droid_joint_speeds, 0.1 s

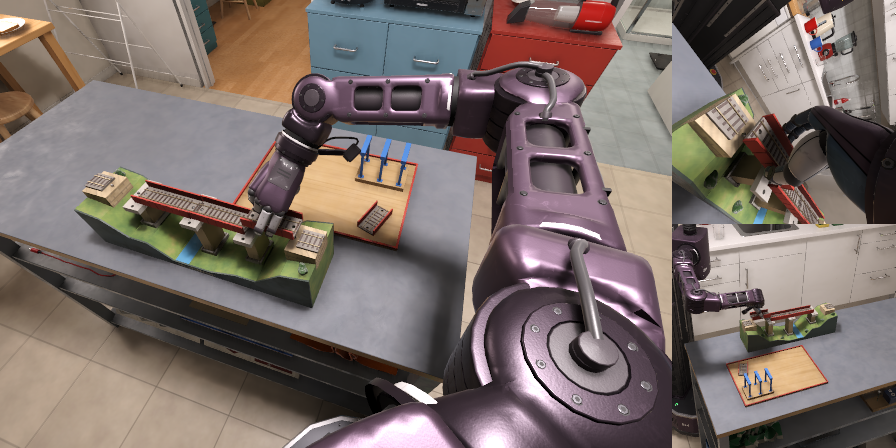R joints 85 62 -94 103 125 -62 -104, 444 -165 171, 32 22 -92, -58 82 0, 39, tips 13 13 104, 20 65 105, 5 65 105, -9 36 47, -19 35 43. Torso joints 735. Base. Head -37 53. Camera 110 -48 598, 48 -36 -80, -60 -80 0

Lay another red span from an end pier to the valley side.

[-0.10, 0.00, 0.04, -0.05, 0.07, 0.01, -0.22, 0.70, 0.000, 0.000, 0.000, 0.000, 0.000, 0.000, 0.000, 0.000, 0.000, 0.000, 0.000, 0.000, 0.000, 0.000, 0.000, 0.000, 0.000, 0.000, 0.00, 0.00, 0.00]
